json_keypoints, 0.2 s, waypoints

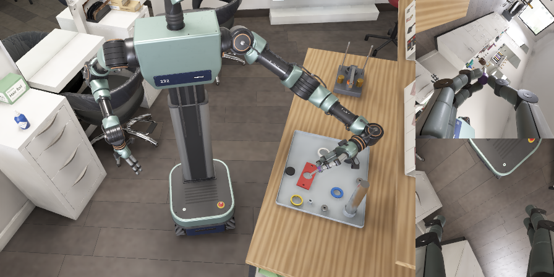R 159 -338 816, 0 0 -100, 64 77 0, 126, tips 0 -75 146, 12 74 147, -12 74 147. L 509 475 1113, 40 -90 -17, 64 14 76, 6, tips 0 12 145, 12 -11 146, -12 -10 146. Base. Camera 1158 43 2129, -64 2 -77, 11 99 -6
{"right": {"points": [159.6, -337.6, 936.4, 112.7, -394.0, 816.6, 206.3, -281.9, 816.3], "thumb": [0.0, -74.9, 145.6], "index": [11.5, 73.7, 146.7], "middle": [-11.5, 73.7, 146.7]}, "left": {"points": [461.7, 583.3, 1133.3, 517.3, 476.7, 1123.0, 501.0, 473.1, 1103.7], "thumb": [0.0, 12.1, 144.5], "index": [11.5, -11.5, 146.4], "middle": [-11.5, -9.6, 145.8]}, "base": [0.0, 0.0, 0.000]}

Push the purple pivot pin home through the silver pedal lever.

{"right": {"points": [159.2, -338.3, 936.3, 112.2, -394.7, 816.6, 205.4, -282.1, 816.1], "index": [11.5, 73.6, 146.8], "middle": [-11.5, 73.6, 146.8]}, "left": {"points": [429.4, 581.3, 1126.1, 501.6, 489.0, 1153.8, 487.2, 477.5, 1145.9], "thumb": [0.0, -6.7, 134.7], "index": [11.5, 6.5, 138.4], "middle": [-11.5, 4.3, 139.6]}, "base": [0.0, -0.6, -0.001]}
